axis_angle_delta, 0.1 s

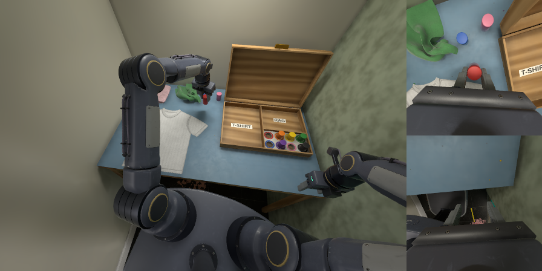R 289 -320 122, 0 0 -100, 15 -99 0, 60. L 647 195 112, 20 -4 -98, -22 -98 0, 31. Base. Head 17 57. Camera 40 20 706, 52 16 -84, 29 -96 0

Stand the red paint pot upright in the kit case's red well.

right position: 0.0 0.0 0.0
left position: -1.0 -4.1 0.2; rotation: 0.08 -0.13 -0.99 2.2; gripper: 2.7
